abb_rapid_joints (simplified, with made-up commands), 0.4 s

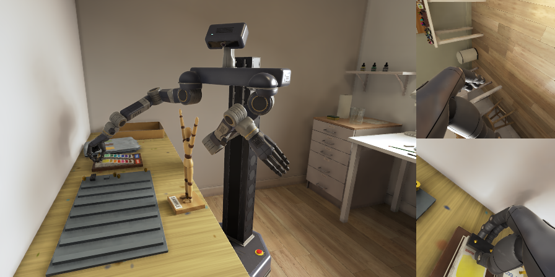R joints 90 82 -110 88 50 -41 53, 455 -538 57, 2 -2 -100, 84 -54 3, 17, tips 15 31 124, 24 63 125, 6 63 125, -10 42 56, -22 41 51. L joints -69 46 81 135 -95 -93 -35, 199 342 186, -70 29 -65, -58 -76 29, 96, tips 15 12 123, 21 -106 124, 4 -106 125, -13 -107 122, -28 -104 102. Torso joints 515. Base. Camera 1054 718 533, -74 -61 -27, -64 77 1
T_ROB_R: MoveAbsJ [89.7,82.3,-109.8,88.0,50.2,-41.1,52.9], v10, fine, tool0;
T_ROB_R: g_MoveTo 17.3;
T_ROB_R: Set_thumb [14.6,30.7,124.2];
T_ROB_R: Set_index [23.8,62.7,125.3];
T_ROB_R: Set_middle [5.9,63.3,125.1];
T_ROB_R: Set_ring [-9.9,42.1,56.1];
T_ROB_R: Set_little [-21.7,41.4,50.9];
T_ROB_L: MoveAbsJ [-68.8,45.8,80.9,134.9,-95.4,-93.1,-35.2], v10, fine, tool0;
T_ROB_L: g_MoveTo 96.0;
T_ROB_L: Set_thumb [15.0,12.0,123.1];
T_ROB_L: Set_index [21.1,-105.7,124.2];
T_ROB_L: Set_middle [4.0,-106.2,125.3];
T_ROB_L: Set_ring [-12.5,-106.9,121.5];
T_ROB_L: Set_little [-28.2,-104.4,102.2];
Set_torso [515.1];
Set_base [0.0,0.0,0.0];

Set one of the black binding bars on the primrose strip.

T_ROB_R: MoveAbsJ [89.6,81.7,-110.0,87.5,49.8,-40.9,52.9], v10, fine, tool0;
T_ROB_R: g_MoveTo 2.5;
T_ROB_R: Set_thumb [15.8,44.3,120.1];
T_ROB_R: Set_index [22.7,55.5,123.2];
T_ROB_R: Set_middle [5.6,57.1,122.9];
T_ROB_R: Set_ring [-10.0,42.3,55.8];
T_ROB_R: Set_little [-21.2,41.0,51.7];
T_ROB_L: MoveAbsJ [-68.8,45.8,80.8,134.8,-95.6,-93.2,-35.1], v10, fine, tool0;
Set_base [0.1,0.1,0.0];
